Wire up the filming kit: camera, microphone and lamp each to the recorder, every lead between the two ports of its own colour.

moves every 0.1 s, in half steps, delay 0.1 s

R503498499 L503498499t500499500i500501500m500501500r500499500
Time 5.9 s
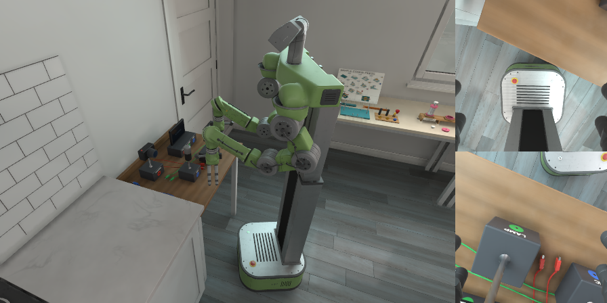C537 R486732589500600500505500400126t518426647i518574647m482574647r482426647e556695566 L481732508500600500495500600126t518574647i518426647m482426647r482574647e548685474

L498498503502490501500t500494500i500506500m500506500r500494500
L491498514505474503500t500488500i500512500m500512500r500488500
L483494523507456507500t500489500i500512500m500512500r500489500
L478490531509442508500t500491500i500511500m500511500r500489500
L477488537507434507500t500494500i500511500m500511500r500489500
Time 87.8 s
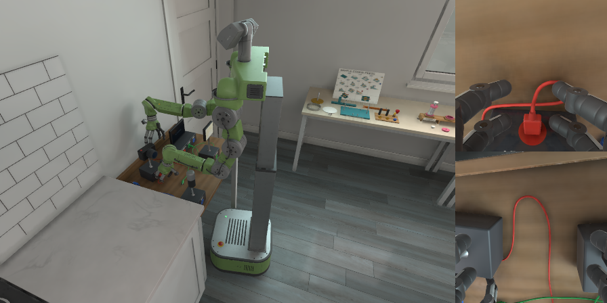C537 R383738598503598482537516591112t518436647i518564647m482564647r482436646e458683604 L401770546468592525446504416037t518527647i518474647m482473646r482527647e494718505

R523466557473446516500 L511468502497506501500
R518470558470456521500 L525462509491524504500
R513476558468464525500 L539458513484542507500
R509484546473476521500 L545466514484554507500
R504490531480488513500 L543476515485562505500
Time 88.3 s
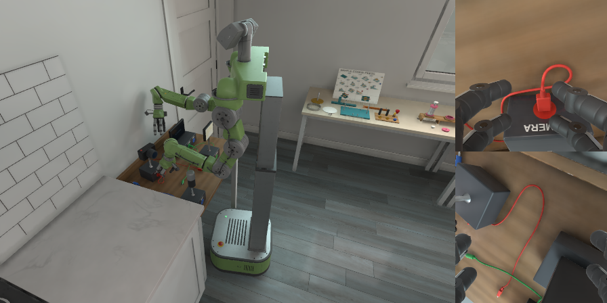C537 R387730613499591458488542590112t518436647i518564647m482564647r482436646e462679617 L406761547470592524433497426037t518527647i518474647m482473646r482527647e496717505

R500496514 L539484513487566501500
R501496503499498502500 L534488510488566497500
L531492508489566495500
R502500497500500500500 L531492508489566495500
L532492506488566497500
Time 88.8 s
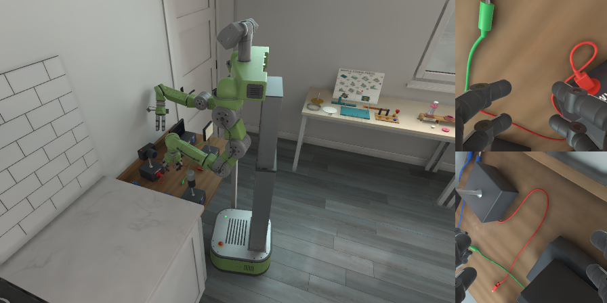C537 R387728617497586450480549585112t518436647i518564647m482564647r482436646e462679621 L416757551485595526403490479037t518527647i518474647m482473646r482526647e495715505

R503498499 L532494509489566498500
L534496510490566501500
L534498510488566504500
L532498509489566507500
L534498510490566508500
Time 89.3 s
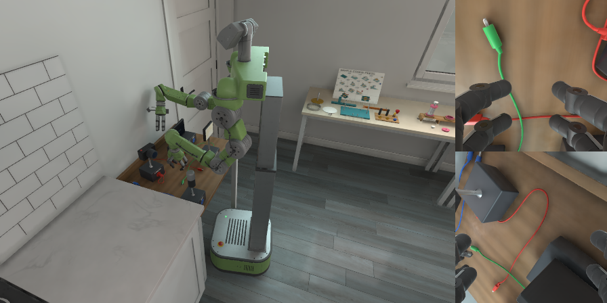C537 R387728617497586449480549585112t518436647i518564647m482564647r482436646e462679621 L425755553500598520409491540037t518527647i518474647m482473646r482526647e493712507

L534498510492566509500
L534498510495564508500
L534500510495564508500
L535500508495566511500
L535500508497566512500
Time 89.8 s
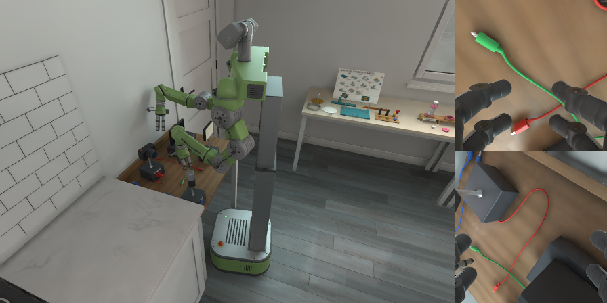C537 R387728617497586449480549585112t518436647i518564647m482564647r482436646e462679621 L434755556501599512450490586037t518527647i518474647m482473646r482526647e496710506

L535502508497564512500
L535508508500564512500
L533512507503562511500
L523516505502544508500
L515518502502524504500
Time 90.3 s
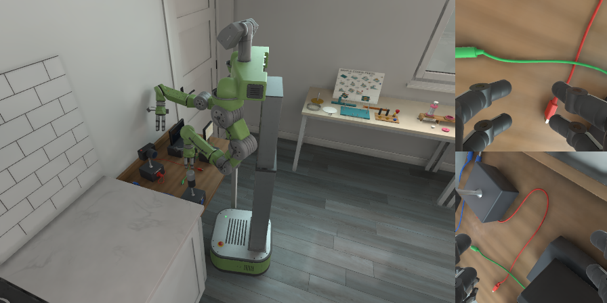C537 R387728617497586449480549585112t518436647i518564647m482564647r482436646e462679621 L443757559496599511510490599037t518527647i518474647m482473646r482526647e502710502

L507512500502510501500
hold
hold
hold
B500501495
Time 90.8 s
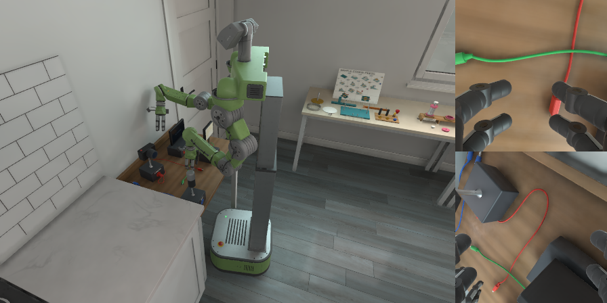C537 R387728617497586449480549585112t518436647i518564647m482564647r482436646e462679621 L445760559496599512521489597037t518527647i518474647m482473646r482526647e504710500

B499502481
B497503464
B497503453
B497503453
B498503465
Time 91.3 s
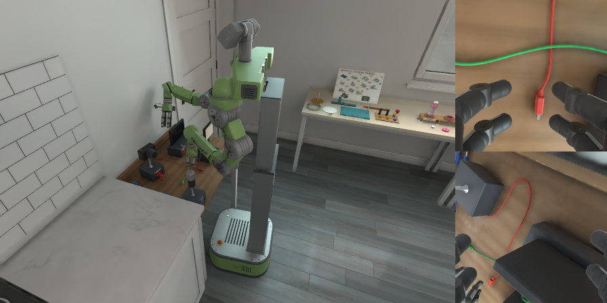C537 R397728631491586450490549587112t518436647i518564647m482564647r482436646e469679626 L447760567497599512532489594037t518527647i518474647m482473646r482526647e500710501

B499502483
L499500497
hold
hold
hold
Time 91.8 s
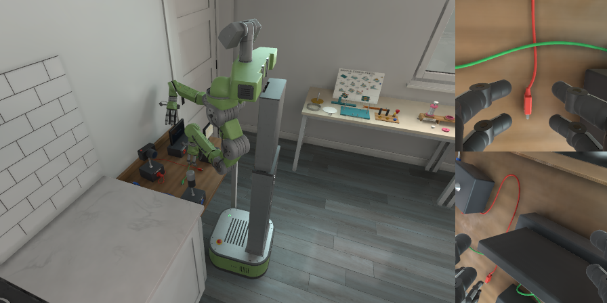C537 R401729636489586451494549587112t518436647i518564647m482564647r482436646e475679628 L448760570498599512536489593037t518527647i518474647m482473646r482526647e497710503

hold
L504510490508500498500t500497500i500503500m500502500r500497500
L501524479515500495500t500494500i500505500m500505500r500495500
L497534467521500492500i500505500r500495500
L492536464525500490500t500494500i500505500m500505500r500495500
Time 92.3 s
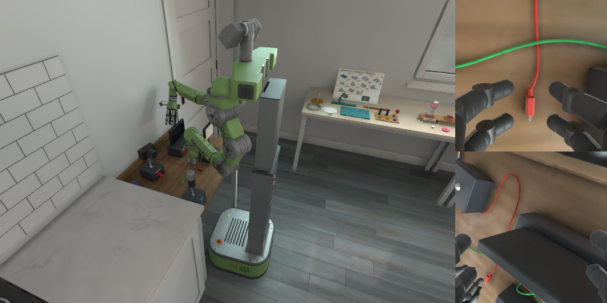C537 R401728636489586451494549587112t518436647i518564647m482564647r482436646e475679628 L448763568500598520536482591030t518523647i518477647m482476646r482523647e500711500

L492534471519500493500i500505500m500505500r500495500
L496532481509500496500t500498500i500502500m500501500r500498500
L499526487t500493497i500509497m500509497r500491497
L500518493t500499500i500501500m500502500r500499500
L502510501
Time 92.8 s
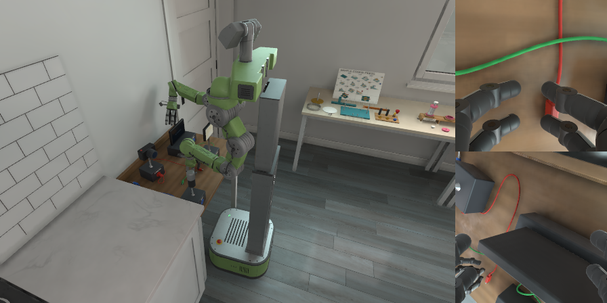C537 R401728636489586451494549587112t518436647i518564647m482564647r482436646e475679628 L447771562505595531535469588014t518515645i518484645m482484645r482516645e506712497

L503504507t500503501
L505498510
L509496513
L509496515
L508498517
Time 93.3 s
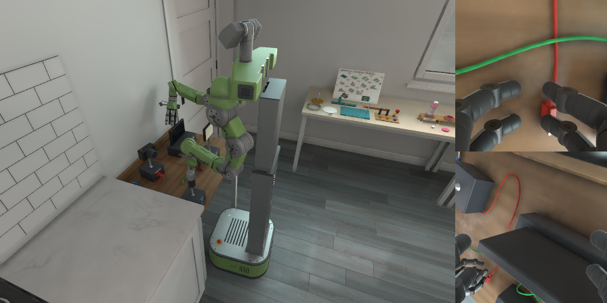C537 R401728636489586451494549587112t518436647i518564647m482564647r482436646e475679628 L448772565505595531535469589019t518518646i518482647m482483646r482517647e505713497

L508500517
L509502515
L509504515
L509504515
L509502515
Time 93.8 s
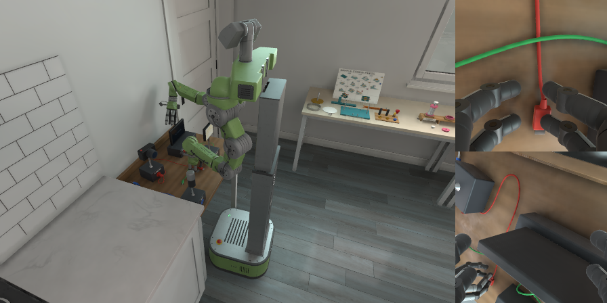C537 R401728636489586451494549587112t518436647i518564647m482564647r482436646e475679628 L450773570505595531535470589019t518518646i518482647m482483646r482517647e503713498

L508500514
L508502514496500502500
L506504513490500505500
L505504510478500509500
L505506508471500512500
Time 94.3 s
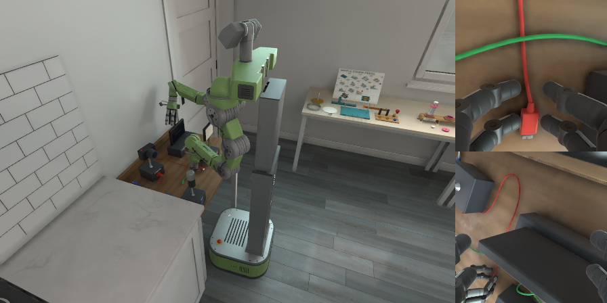C537 R401728636489586451494549587112t518436647i518564647m482564647r482436646e475679628 L451774574502597525536476590019t518518646i518482647m482483646r482518647e501714499

L504508505468500513500
L503508502472500511500
L503508502484500507500
L503506499493500503500
L500506496m500499501
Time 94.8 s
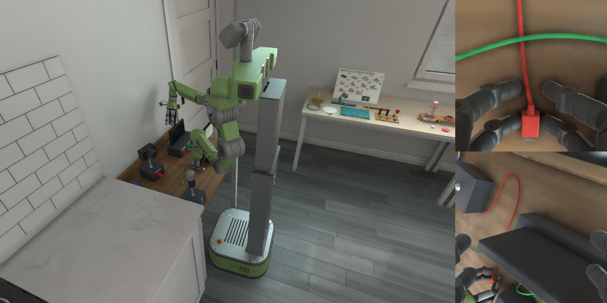C537 R401728636489586451494549587112t518436647i518564647m482564647r482436646e475679628 L452775575494600503537500593019t518518646i518482647m482483646r482517646e495713506

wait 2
Lt500498500i500503500m500501501r500499501
Lt500495500i500505500m500503501r500497501
Li500505500m500504501r500496501
L500508496t500495500i500505500m500505500r500495500
Lt500495500i500505500m500501500r500499500
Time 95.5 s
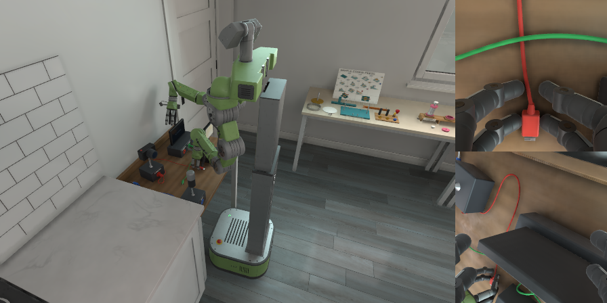C537 R401728636489586451494549587112t518436647i518564647m482564647r482436646e475679628 L452775575494600502537500593011t518514646i518486647m482484647r482516647e494713506

Li500505500
Lt500495500i500505500
Lt500495500i500505500
Lt500499500i500501500m500502500r500499500
Lt500494497i500511495m500512496r500488496
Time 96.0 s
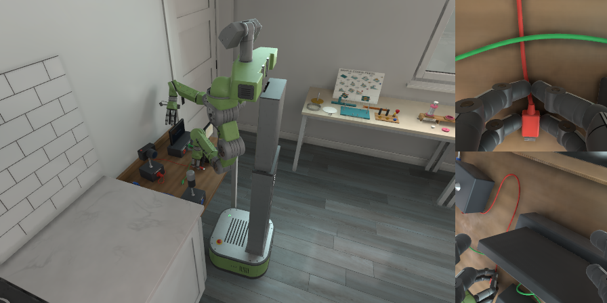C537 R401728636489586451494549587112t518436647i518564647m482564647r482436646e475679628 L452775575494600502537500593000t518507647i518492647m482484647r482516647e494713507

Lt500486492i500523488m500524490r500476490
Lt500478487i500532479m500534482r500466482
L502506497t500478486i500533477m500535480r500465480
L502500497t500478487
L502490494i500532478
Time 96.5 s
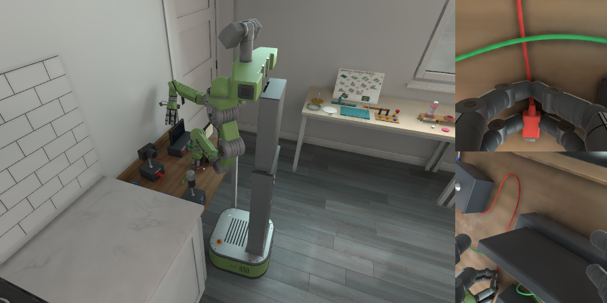C537 R401728636489586451494549587112t518436647i518564647m482564647r482436646e475679628 L452775575494600502537500593000t518505645i518495646m482487646r482515646e494713506

L502478497
L501470498
L501466498
L501468498
L501482498
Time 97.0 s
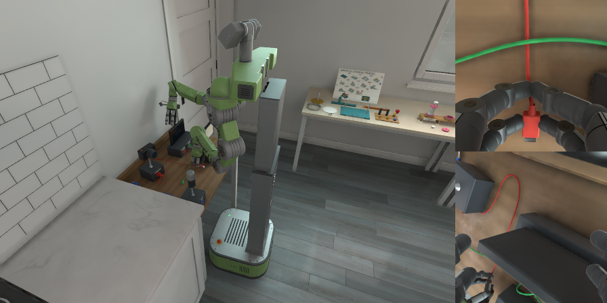C537 R401728636489586451494549587112t518436647i518564647m482564647r482436646e475679628 L452769574493600502537500593000t518504645i518495646m482487646r482514646e494712506

hold
hold
R499500509503508499500 L496494500500486500500t500485491i500525485m500527487r500472487
R496502521508520495500 L490490501500470500500t500492495i500515492m500517493r500482493
R491512537513534491500 L483486504500456500500t500499499i500505498m500508498r500491498
